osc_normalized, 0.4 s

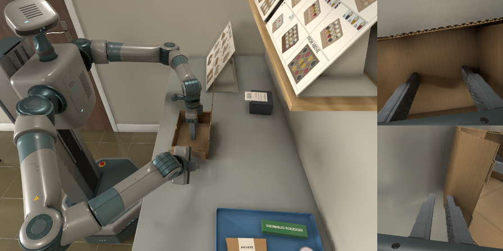R 626 -277 81, 33 60 -73, 9 75 65, 20. L 616 -28 15, 1 0 -100, 12 99 0, 79. Base. Camera 644 -860 845, -5 72 -69, 100 2 -5

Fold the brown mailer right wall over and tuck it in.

[0.067, 0.276, 0.017, -0.017, -0.181, -0.162, 0.22, 0.000, 0.000, 0.000, 0.000, 0.000, 0.000, -0.23, 0.000, 0.000, 0.000]
